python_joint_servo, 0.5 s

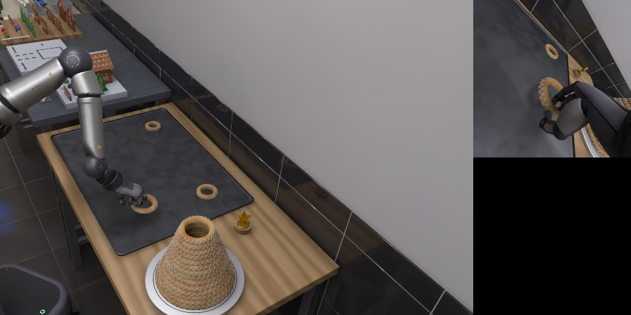R joints 128 30 -60 127 -36 46 47, 207 -512 50, 0 0 -100, 51 -86 0, 5, tips 15 26 90, 15 51 91, 5 37 55, -9 35 50. Torso joints 773. Base. Camera -652 -1095 1022, 77 23 -60, 35 -93 9
arm.servo_j([2.234, 0.532, -1.046, 2.210, -0.625, 0.799, 0.822])
arm.gripper.move(0.005)
arm.move_thumb(0.015, 0.026, 0.090)
arm.move_index(0.015, 0.051, 0.091)
arm.move_middle(0.005, 0.037, 0.055)
arm.move_ring(-0.009, 0.035, 0.050)
torso.move(0.773)
base.move(0.000, 0.000, 0.000)

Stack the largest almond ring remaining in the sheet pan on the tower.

arm.servo_j([2.532, 0.473, -1.478, 2.041, -1.313, 0.724, 1.283])
arm.gripper.move(0.000)
arm.move_thumb(0.015, 0.033, 0.088)
arm.move_index(0.016, 0.044, 0.089)
arm.move_middle(0.005, 0.038, 0.054)
arm.move_ring(-0.009, 0.036, 0.048)
torso.move(0.774)
